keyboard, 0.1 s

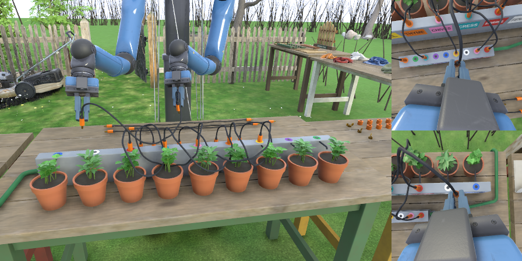R -349 309 789, 7 82 -56, -95 -12 -30, 12. L -60 323 983, 2 83 -56, -99 10 11, 12. Base. Camera 518, 1 40 91, 100 -2 0

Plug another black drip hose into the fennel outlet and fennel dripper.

R> d9 f8 s3 k1 e2 l2 x12 L> a14 f17 s3 k2 q2 j2 x12
